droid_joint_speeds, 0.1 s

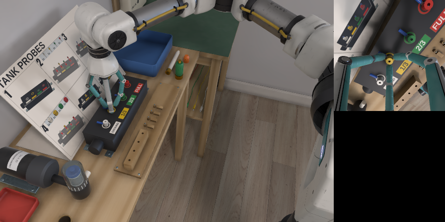R joints 103 31 -96 98 95 -87 -125, 635 -94 80, 0 0 -100, -98 -18 0, 20, tips 0 -16 200, 14 8 200, -14 8 200. Torso joints 264. Base. Camera 204 397 741, 29 -61 -73, -90 -44 1

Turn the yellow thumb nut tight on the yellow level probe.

[-0.05, -0.05, 0.07, -0.03, -0.07, -0.13, -1.88, 0.89, 0.000, 0.000, 0.000, 0.000, 0.000, 0.000, 0.000, 0.000, 0.000, 0.000, 0.000, 0.000, 0.00]
